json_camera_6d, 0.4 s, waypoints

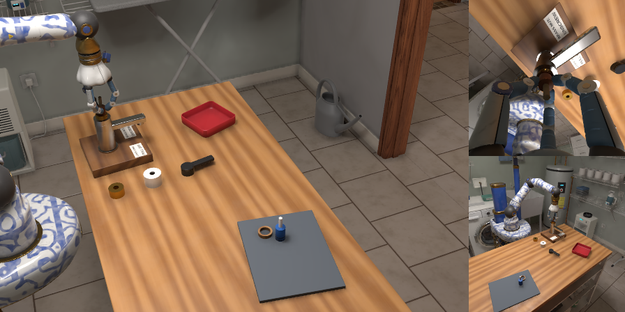R -380 -136 1585, 2 80 59, 73 39 -56, 18, tips 0 -21 145, 19 6 145, -5 8 143. Base. Camera 1847, -3 -80 -60
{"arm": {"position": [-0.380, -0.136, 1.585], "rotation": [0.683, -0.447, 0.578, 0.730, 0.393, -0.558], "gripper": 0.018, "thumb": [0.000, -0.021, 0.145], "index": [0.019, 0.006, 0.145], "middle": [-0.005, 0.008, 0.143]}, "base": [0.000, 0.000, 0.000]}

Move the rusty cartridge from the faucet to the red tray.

{"arm": {"position": [-0.378, -0.140, 1.582], "rotation": [0.444, -0.540, 0.715, 0.895, 0.242, -0.373], "gripper": 0.003, "thumb": [0.000, 0.000, 0.135], "index": [-0.006, -0.008, 0.129], "middle": [0.009, -0.006, 0.131]}, "base": [0.000, 0.000, -0.001]}
